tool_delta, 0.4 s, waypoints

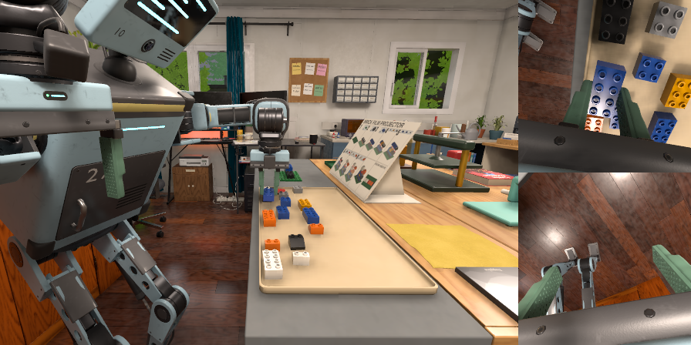R -203 95 243, 0 100 1, -41 0 -91, 110. L 31 234 722, 0 100 0, 100 0 -4, 30. Base. Camera 1097, 0 24 97, 100 -1 0

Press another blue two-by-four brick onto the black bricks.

R500500500 L649538482500500498470 B500500500
